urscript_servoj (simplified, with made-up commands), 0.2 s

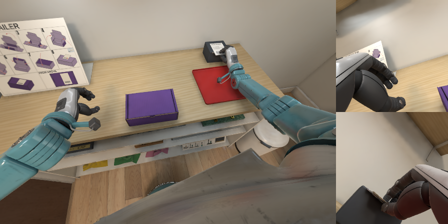R joints 36 41 -21 45 46 30 3, 663 -570 79, 86 -23 -45, 44 -12 89, 1, tips 15 37 124, 21 53 126, 4 53 126. L joints 51 43 -63 136 -2 -78 89, 502 107 166, 45 -32 -83, -89 -16 -42, 29, tips 15 -25 124, 21 -69 125, 4 -69 126. Torso joints 249. Base. Camera 156 -27 528, 49 -21 -84, -39 -92 0
right: servoj([0.6243, 0.7233, -0.3719, 0.7891, 0.8021, 0.5285, 0.0591])
right: rq_move(252)
right: set_thumb([0.015, 0.037, 0.124])
right: set_index([0.021, 0.053, 0.126])
right: set_middle([0.004, 0.053, 0.126])
left: servoj([0.8830, 0.7569, -1.0944, 2.3722, -0.0351, -1.3697, 1.5577])
left: rq_move(178)
left: set_thumb([0.015, -0.025, 0.124])
left: set_index([0.021, -0.069, 0.125])
left: set_middle([0.004, -0.069, 0.126])
set_torso([0.249])
set_base([0.000, 0.000, 0.0000])

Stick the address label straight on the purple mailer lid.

right: servoj([0.6268, 0.7224, -0.3744, 0.7850, 0.8009, 0.5287, 0.0616])
right: rq_move(255)
right: set_thumb([0.016, 0.046, 0.121])
right: set_index([0.020, 0.044, 0.123])
right: set_middle([0.004, 0.051, 0.124])
left: rq_move(177)
left: set_index([0.021, -0.068, 0.126])
left: set_middle([0.004, -0.069, 0.125])
